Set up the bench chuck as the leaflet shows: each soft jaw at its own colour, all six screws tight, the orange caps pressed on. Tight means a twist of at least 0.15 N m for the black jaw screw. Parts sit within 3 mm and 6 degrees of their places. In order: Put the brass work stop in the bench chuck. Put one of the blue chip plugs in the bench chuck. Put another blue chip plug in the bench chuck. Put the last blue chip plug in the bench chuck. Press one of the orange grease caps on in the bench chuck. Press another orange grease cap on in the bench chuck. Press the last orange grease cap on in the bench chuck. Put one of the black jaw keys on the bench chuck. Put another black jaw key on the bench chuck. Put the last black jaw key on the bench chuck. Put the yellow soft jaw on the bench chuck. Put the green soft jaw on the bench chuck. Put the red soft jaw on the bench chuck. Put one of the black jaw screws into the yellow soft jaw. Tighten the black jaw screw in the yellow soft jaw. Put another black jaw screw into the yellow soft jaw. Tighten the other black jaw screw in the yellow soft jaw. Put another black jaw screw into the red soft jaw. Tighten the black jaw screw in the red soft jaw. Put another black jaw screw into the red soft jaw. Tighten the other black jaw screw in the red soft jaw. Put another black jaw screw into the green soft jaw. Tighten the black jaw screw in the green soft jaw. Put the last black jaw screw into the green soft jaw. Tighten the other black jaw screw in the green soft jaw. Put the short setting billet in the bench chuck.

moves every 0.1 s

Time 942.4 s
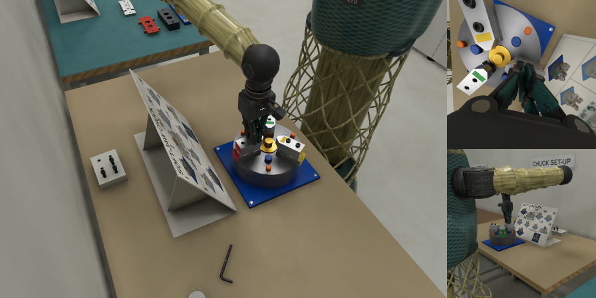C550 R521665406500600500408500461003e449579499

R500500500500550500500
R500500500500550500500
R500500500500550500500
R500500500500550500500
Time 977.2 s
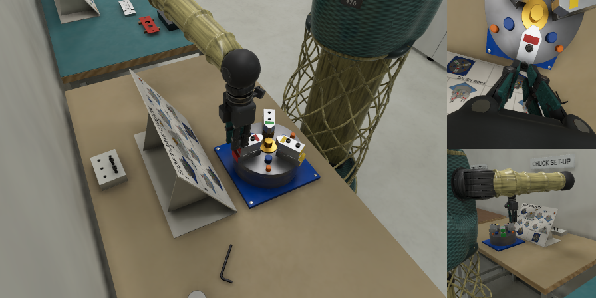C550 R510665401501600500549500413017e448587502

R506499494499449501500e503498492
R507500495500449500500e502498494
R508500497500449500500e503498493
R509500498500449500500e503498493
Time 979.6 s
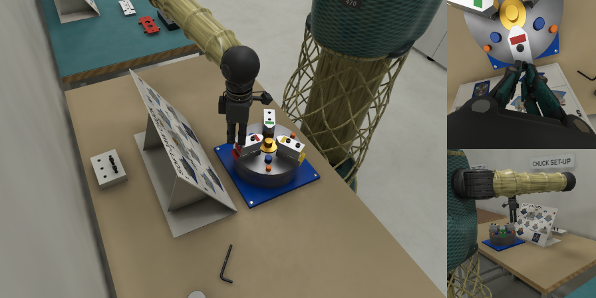C550 R509665404500600500480500402010e446589505

R503501507500549499500
R505501506501549499500e499504503
R506501505501549499500e500506501
R506501503500544499500e500505501
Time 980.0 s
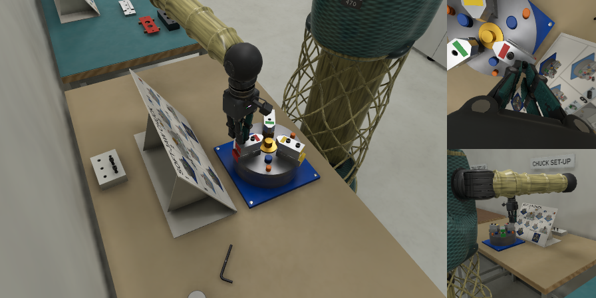C550 R511665407500600500419500442010e446590507

R505501502500535500500e501505499
R503501500501523500500e501504498
R501501500501511499500
R500501499500503500500
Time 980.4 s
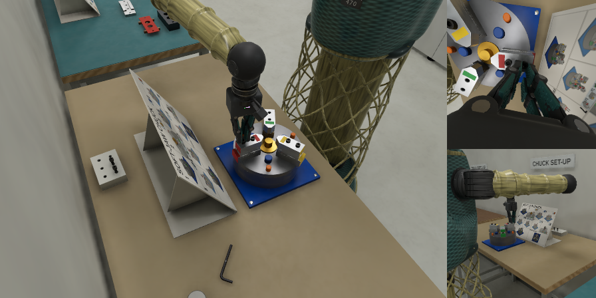C550 R513665408500600500403500475010e446592507

hold
hold
R498501499500489500514
R496501498500476500506
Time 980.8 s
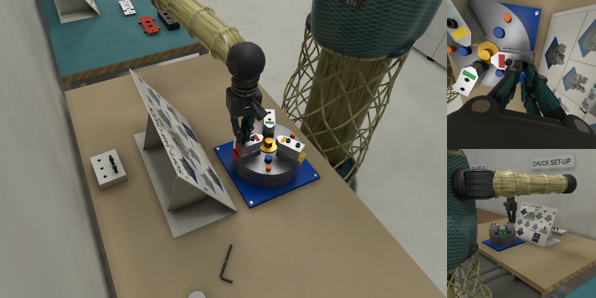C550 R512665408501600500405500470013e446591507

R495500496500464501500e500498499
R494499495500455501500
R495500494500452500500
R496499493499452500500e501496497
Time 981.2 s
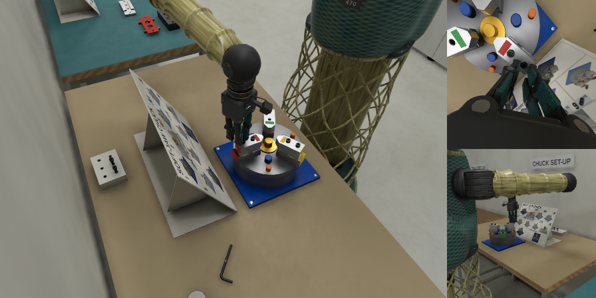C550 R510665406500600500441500419017e446589506

R498500493499451500500e501499497
R499500493500451501500e502498494
R500500492500451501500
R502499492500450500500
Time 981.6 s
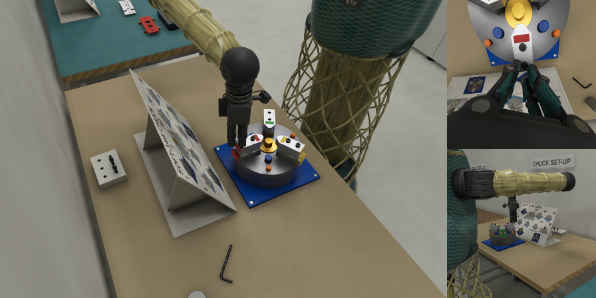C550 R509665402500600500512500401017e447588504

R504499492500449500500e502496493
R505499493499448501500e503499492
R506500494500449501500e503499492
R507499495500449501500e503496492
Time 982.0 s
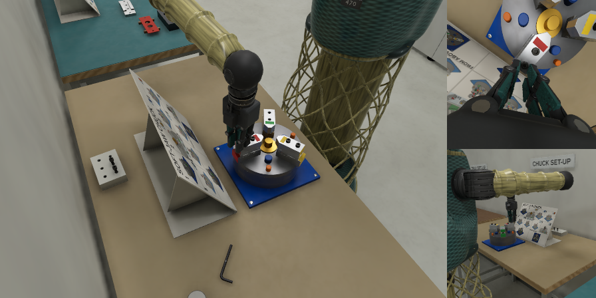C550 R511665399500600500579500438017e448587500

R508500497500449500500e502496494
R509500498500449500500e503497493
R507499499500457500500e502497495
R506499500499468500500e502497496
